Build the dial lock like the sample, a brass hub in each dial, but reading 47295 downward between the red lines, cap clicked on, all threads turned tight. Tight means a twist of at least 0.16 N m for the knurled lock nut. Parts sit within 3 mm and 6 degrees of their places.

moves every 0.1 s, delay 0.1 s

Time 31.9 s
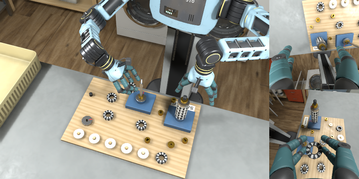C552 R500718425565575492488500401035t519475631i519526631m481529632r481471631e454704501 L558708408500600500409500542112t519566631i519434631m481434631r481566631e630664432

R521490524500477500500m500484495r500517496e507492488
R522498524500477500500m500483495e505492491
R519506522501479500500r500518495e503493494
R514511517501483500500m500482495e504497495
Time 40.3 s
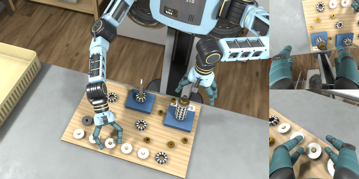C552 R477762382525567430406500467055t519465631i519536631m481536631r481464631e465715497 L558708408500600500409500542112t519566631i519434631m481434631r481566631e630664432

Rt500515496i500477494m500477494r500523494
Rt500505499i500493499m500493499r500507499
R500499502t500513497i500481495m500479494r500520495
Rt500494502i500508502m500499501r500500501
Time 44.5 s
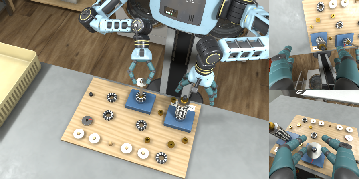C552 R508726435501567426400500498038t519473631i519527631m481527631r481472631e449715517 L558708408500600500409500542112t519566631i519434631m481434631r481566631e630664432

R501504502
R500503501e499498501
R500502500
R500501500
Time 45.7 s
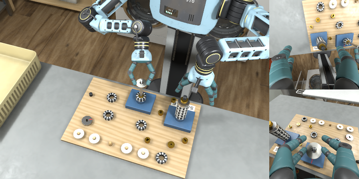C552 R508728435501567426400500498038t519473631i519527631m481527631r481472631e448715518 L558708408500600500409500542112t519566631i519434631m481434631r481566631e630664432

hold
Rm500491499r500510499
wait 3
R500505501
R500512501r500509498
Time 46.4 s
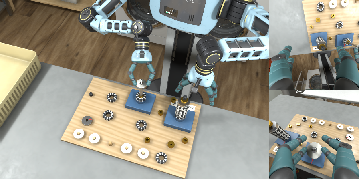C552 R508728435501567426400500498038t519473631i519527631m481528631r481473632e448716518 L558708408500600500409500542112t519566631i519434631m481434631r481566631e630664432

R500522501
R500530501m500490498
R501535502r500509497e501510512
R501536502e501509512
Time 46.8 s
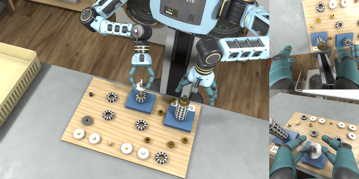C552 R508735435501567426400500498038t519473631i519527631m481528631r481473632e449718520 L558708408500600500409500542112t519566631i519434631m481434631r481566631e630664432

R500532502
R500526501
R500518501m500489498
R500512501
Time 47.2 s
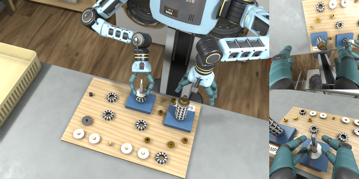C552 R508746435501567426400500498038t519473631i519527631m481528631r481473631e449721524 L558708408500600500409500542112t519566631i519434631m481434631r481566631e630664432

hold
Rr500510498
Rm500489497
hold
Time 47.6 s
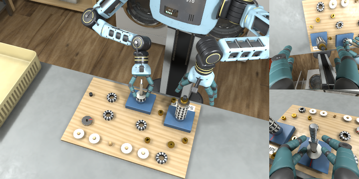C552 R508749435501567426400500498038t519473631i519527631m481527631r481473631e450722525 L558708408500600500409500542112t519566631i519434631m481434631r481566631e630664432

hold
Rt500488500i500512501m500502499r500497500
Rt500486500i500514500m500507499r500493500
Rm500509499r500490500
R500500502m500510500r500490500
R500500507i500503500m500508501r500492500
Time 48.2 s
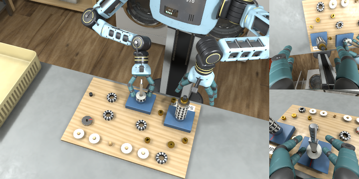C552 R508749435501567426400500498061t519461631i519538631m481532630r481467631e450722525 L558708408500600500409500542112t519566631i519434631m481434631r481566631e630664432

R500501515m500506501
R505502528r500497500
R514502539e497503517
R530502540500499500500e507511506
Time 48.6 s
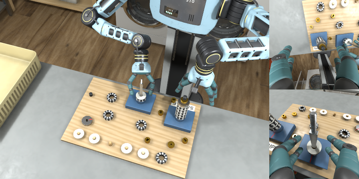C552 R508750439501567426400500498065t519459631i519541631m481540631r481460631e449722528 L558708408500600500409500542112t519566631i519434631m481434631r481566631e630664432

R544501533e519519492
R555502516500498500500e533526475
R560502499500498500500e542526464
R559503484500498500500e547522458
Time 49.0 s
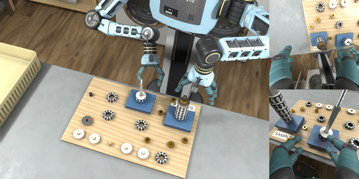C552 R521751451502567425400500497066t519459631i519541631m481541631r481459631e454728527 L558708408500600500409500542112t519566631i519434631m481434631r481566631e630664432

R555504474500498500500e547515459
R545506471500498500500e541508465
R535507473e532503474
R522508481500498499500
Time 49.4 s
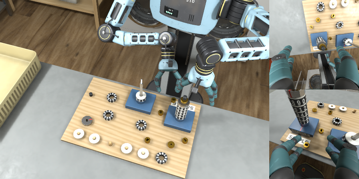C552 R540752443503567426400499495066t519459631i519541631m481541631r481459631e471734514 L559708408500600500409500542112t519566631i519434631m481434631r481566631e630664432

R511509490
R503509497
R500508500
R499507501
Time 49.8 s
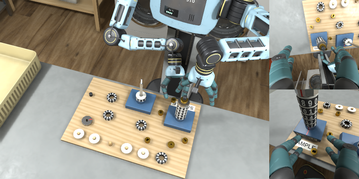C552 R547756438505567426400500494066t519459631i519541631m481541631r481459631e476735510 L559708408500600500409500542112t519566631i519434631m481434631r481566631e630664432

R499506501
R499504501
hold
R499501501
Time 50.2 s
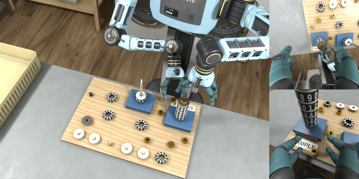C552 R546758438505567426400500493066t519459631i519541631m481541631r481459631e476735511 L559708408500600500409500542112t519566631i519434631m481434631r481566631e630664432

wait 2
R500500502
hold
Rt500506500i500494500m500494500r500506500
R500502501t500512500i500488500m500488500r500512500
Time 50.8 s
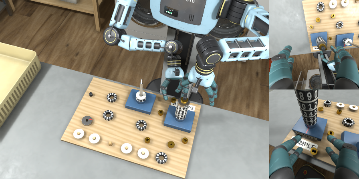C552 R546758438505567426400500493065t519459631i519541631m481541631r481459631e476736511 L559708408500600500409500542112t519566631i519434631m481434631r481566631e630664432

R500505501500499500500t500512500i500488500r500512500
R500509502t500512500i500488500m500488500r500512500
R500512502500498500500t500512500i500488500m500487500r500512500
R500512502t500512500i500488500m500487500r500512500
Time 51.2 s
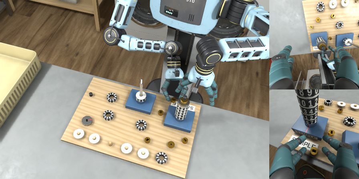C552 R547760438506567426400500492038t519474631i519528631m481528631r481472631e476736512 L559708408500600500409500542112t519566631i519434631m481434631r481566631e630664432

R500509501t500507500i500488500m500488500r500512500
R500505501t500505499i500491498m500491498r500508498
Rt500503500i500496500m500498500r500501500e502503503
Rt500506498i500493497m500490496r500509497
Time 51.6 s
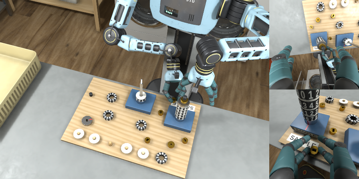C552 R547763438507567426400500491016t519483631i519516631m481518632r481482631e475736513 L559708408500600500409500542112t519566631i519434631m481434631r481566631e630664432

Rt500512495i500483493m500479491r500520492
Rt500516492i500475487m500471485r500529486
R500499501t500511495i500482491m500474487r500526488
R500494501t500503499i500494497m500479491r500521491
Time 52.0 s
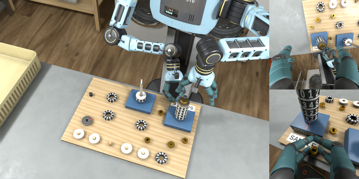C552 R547764438506567426400500491000t519493627i519504626m481516631r481483631e476737514 L559708408500600500409500542112t519566631i519434631m481434631r481566631e630664432

R499488501t500497501i500504501m500488496r500511496e503502501
R498477501500501500500t500492503i500510504m500495499r500504499
R495466501
R488453500499502500500t500497501i500504501m500492497r500508497
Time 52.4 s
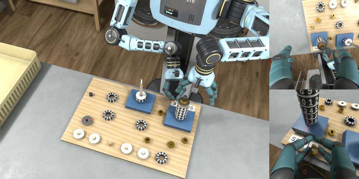C552 R546759438506567426400500492005t519488629i519509628m481517631r481482631e476738514 L559708408500600500409500542112t519566631i519434631m481434631r481566631e630664432

R479445498499503500500t500505498i500493497m500484494r500516494e493487485
R471441497500503500500t500512495i500484492m500476489r500523490e488484484
R466440496500503501500t500513495i500482491m500473487r500526488e486482484
R462442496500503501500t500508496i500488494m500475487r500525488e485482487
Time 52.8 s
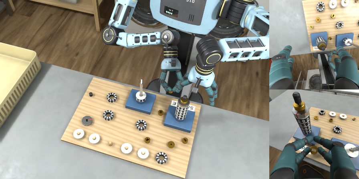C552 R539740437505567426400501494000t519492627i519505626m481516631r481483631e475734510 L559708408500600500409500542112t519566631i519434631m481434631r481566631e630664432

R460444496t500501500i500499500m500484493r500516494e482479488
R456447497500502500500t500492504i500511505m500499500r500503500e476476491
R452452498t500492504i500511505m500498500r500504500e473476497
R450464501500502500500e471482508
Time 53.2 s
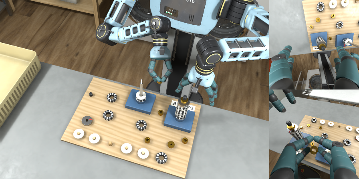C552 R525721435503567426400500497003t519489629i519508628m481517631r481482631e468728506 L559708408500600500409500542112t519566631i519434631m481434631r481566631e630664432

R451479502r500506500
R463493503m500495499r500506499
R477501503t500501500i500500501m500494499r500507499
R490505502m500493498r500507498
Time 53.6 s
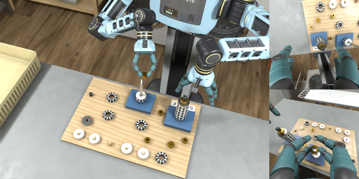C552 R510715435502567426400501498014t519485631i519515631m481518632r481483632e459723510 L558708408500600500409500542112t519566631i519434631m481434631r481566631e630664432

R497505501m500492498r500508498
R499505501r500508497
R500504501m500491497
Rr500509497
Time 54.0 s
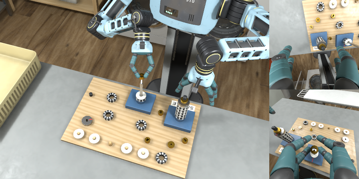C552 R508716435502567426400500498012t519486631i519515632m481518632r481483632e457724513 L559708408500600500409500542112t519566631i519434631m481434631r481566631e630664432

R500502501m500490497r500509497
Ri500500499m500489496r500509496
Rr500510496
Rm500488496
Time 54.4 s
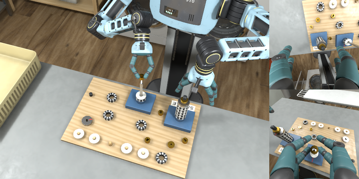C552 R508717435501567426400500498012t519486631i519514631m481517632r481483632e457724514 L559708408500600500409500542112t519566631i519434631m481434631r481566631e630664432

Rm500488496r500511496
hold
Rm500487495r500512495
R501502501
R501505500m500486495r500513495
R501511500m500486495
R500515501m500485495r500514495
R500518502m500485494
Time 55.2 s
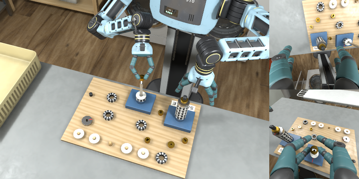C552 R509719435501567426400500498012t519486631i519514631m481517632r481483632e458725514 L559708408500600500409500542112t519566631i519434631m481434631r481566631e630664432

R500518502r500515494
R500517502m500484494
R500517501r500516494
R500523501e497504512
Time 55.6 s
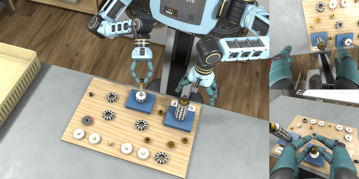C552 R509725435501567426400500498012t519486631i519514631m481517632r481483632e457727518 L558708408500600500409500542112t519566631i519434631m481434631r481566631e630664432

R500530501m500483494r500517494
R500536501m500483493
R500537501m500482493r500517493
R500534502r500518493
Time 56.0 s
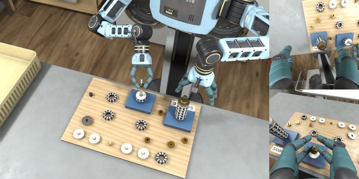C552 R508735435501567426400500498012t519486631i519514631m481517632r481483632e457729523 L558708408500600500409500542112t519566631i519434631m481434631r481566631e630664432

R500529502m500481492
R500521502r500519493
R500514501
Rm500480492r500520492
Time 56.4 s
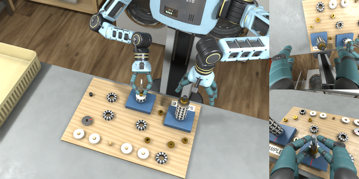C552 R508746435501567426400500498012t519486631i519514631m481517632r481483632e457732529 L558708408500600500409500542112t519566631i519434631m481434631r481566631e630664432

R501502501
hold
Rm500479491r500521491
hold
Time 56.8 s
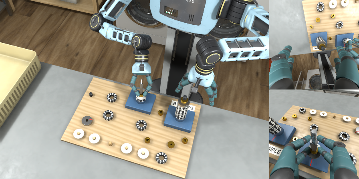C552 R509748435501567426400500498012t519486631i519514631m481517632r481483632e458732529 L558708408500600500409500542112t519566631i519434631m481434631r481566631e630664432

Rt500494500i500506500m500484492r500515492
Rt500482500i500518500m500497495r500502495
R500498501t500471500i500529500m500513498r500487498
R500493500t500470500i500531500m500524500r500475500e498496494
R500486499501502500500m500529500r500471501
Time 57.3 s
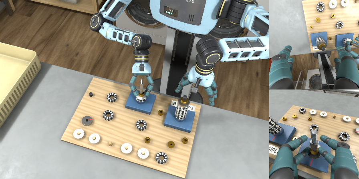C552 R509748435501567426400500498042t519470632i519528631m481519630r481481629e458732529 L558708408500600500409500542112t519566631i519434631m481434631r481566631e630664432

R499475495502507500500m500524501r500476501
R497465489503512500500
R490456480503516500500
R481454473504519500500m500503500r500497500e516484450
